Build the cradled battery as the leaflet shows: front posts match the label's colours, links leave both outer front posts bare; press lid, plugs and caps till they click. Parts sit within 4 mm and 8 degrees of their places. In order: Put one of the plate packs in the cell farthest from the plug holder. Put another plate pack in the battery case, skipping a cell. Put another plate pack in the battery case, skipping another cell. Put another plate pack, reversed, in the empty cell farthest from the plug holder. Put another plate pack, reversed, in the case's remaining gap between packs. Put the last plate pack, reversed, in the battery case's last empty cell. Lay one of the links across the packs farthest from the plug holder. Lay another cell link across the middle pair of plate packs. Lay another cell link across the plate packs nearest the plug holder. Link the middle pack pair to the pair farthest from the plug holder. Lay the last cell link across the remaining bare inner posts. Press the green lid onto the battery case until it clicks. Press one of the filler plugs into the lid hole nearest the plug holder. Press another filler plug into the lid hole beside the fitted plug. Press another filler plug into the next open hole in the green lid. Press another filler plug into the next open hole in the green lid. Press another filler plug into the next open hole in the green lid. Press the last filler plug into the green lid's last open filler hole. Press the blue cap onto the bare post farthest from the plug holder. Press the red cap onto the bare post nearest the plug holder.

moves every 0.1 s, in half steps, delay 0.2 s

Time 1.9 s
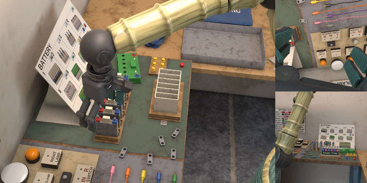C545 R481710438500600499444499417112e593636480

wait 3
Re498490501
R500502500e495482503
Re495476503
Re495476503
Re493474504
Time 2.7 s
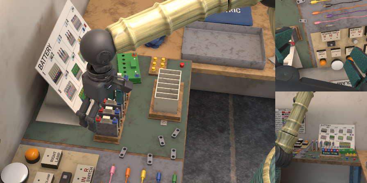C545 R481710438500600499444499417112e592632480

Re492470505
Re491466504
Re491464504
Re491464504
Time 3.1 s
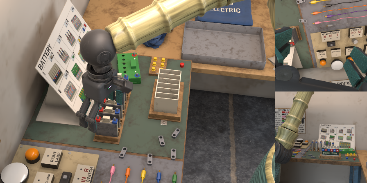C545 R481710438500600499444499417112e591628481

Re489464502
Re489466502
Re488466503
Re488466503
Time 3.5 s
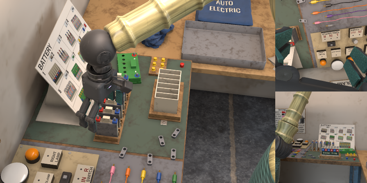C545 R481711438500600499444499417112e588618482

Re488466503
Re488468503
R500498500e489472502
Re491478501
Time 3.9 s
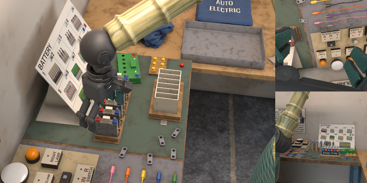C545 R481711438500600499444499417112e586613482

R502498499e493482500
Re496486500
hold
hold
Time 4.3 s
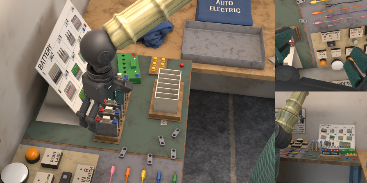C545 R481710438500600499444499417112e584608483

hold
hold
R499506510500496500460
R497518525500492500460
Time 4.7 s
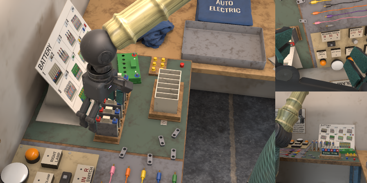C545 R481710438500600499444499417112e583607483

R497536550500484500460
R497550569500478500460
R497558580500476500462
R497560583500474500500e492540569
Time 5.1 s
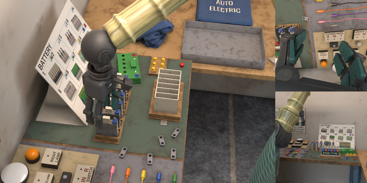C545 R480716445500600500452499412065e583609487

R498562585500472500500e492544569
R497560583502474499500e494542564
R497558576503476501500
R496554567501478502500
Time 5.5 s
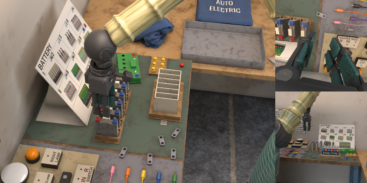C545 R480730464500600499470499405032e581618501

R498546549500484500500
R500538529500490500500
R500530512
R501524502e492510503
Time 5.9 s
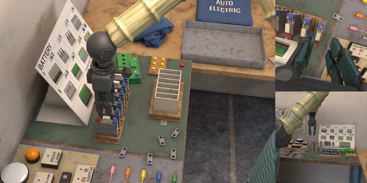C545 R480742477500600499485499401032e580627513

R499514498e494508502
Re498502501
R500498500
hold
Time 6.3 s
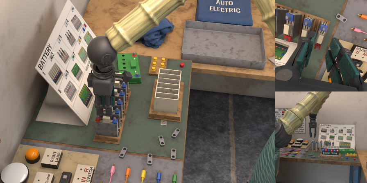C545 R480745478500600499485499401032e579629513

hold
hold
R498514501500500500492
R498530501
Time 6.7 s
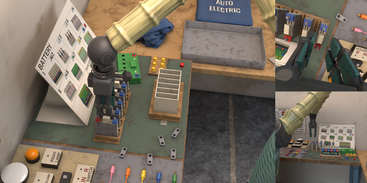C545 R480745478500600500485500401032e579629513

R498542501502502499500
R500544500e481516500
R501538497
R500528500
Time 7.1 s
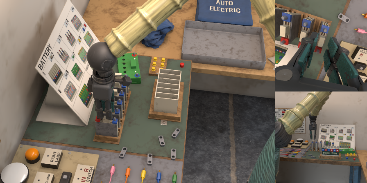C545 R479753478501600500484500401024e575632513

R500514500
hold
hold
R500498500500500500476
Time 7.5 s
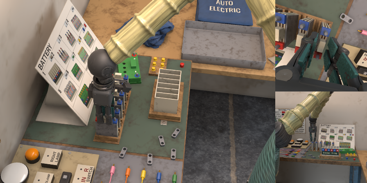C545 R479757478501600500484500401024e573633513

hold
hold
hold
R500498500
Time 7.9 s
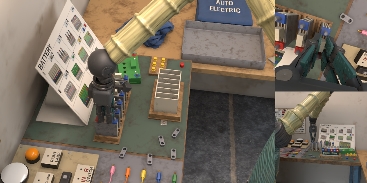C545 R479757478501600500484500401012e573633513

R500486500
R502466499
R504438500e530478502
R508414502e541470504
R517404508e554464506
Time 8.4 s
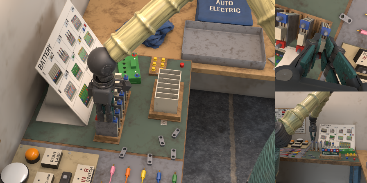C545 R480753478501600500484500401012e577630513

R530404516e566464510
R551420527
R569440536
R583466544500500500500e592482536
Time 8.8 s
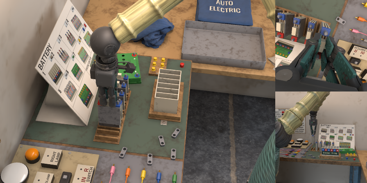C545 R485733481500600500484500401012e590623515

R589484549e594492542
R592492550e595498541
R592494550e598502537
R591494548e598506534
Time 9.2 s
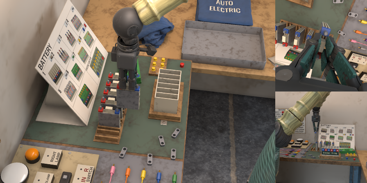C545 R500727489500600500484500401012e606620521

R591494548e599508531
R584496545e592512528
R573498539e580516524
R551508527
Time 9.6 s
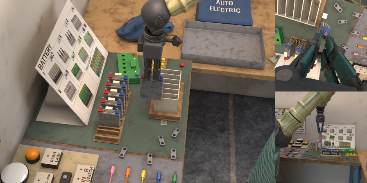C545 R520726499500600500484500401012e627622528

R530516514
R510520505
R503518501
R502510499
